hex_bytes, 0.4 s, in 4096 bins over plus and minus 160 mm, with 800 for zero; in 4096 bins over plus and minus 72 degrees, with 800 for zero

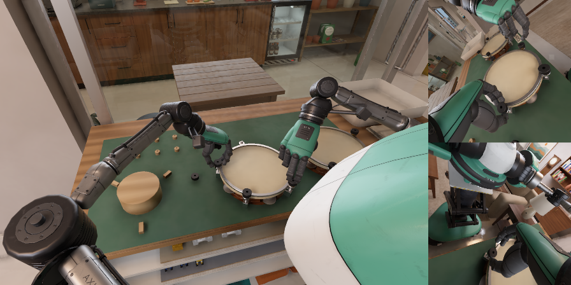R 220 455 422, 0 100 -1, -58 -1 -82, 36, tips 15 21 124, 24 73 126, 7 72 125, -10 40 66, -22 39 60. L 4 489 498, 0 100 -1, -91 -1 -42, 21, tips 16 -29 124, 24 -66 125, 6 -64 125, -10 -41 56, -22 -41 51. Base. Camera 569, -1 64 77, 100 1 0

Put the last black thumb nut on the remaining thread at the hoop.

81065F74080980197A9F98008008008008008008008008008008008008008008007AE8E96BA8018047619E67F98538008017A880180078180480280C84F7FE809835800800800
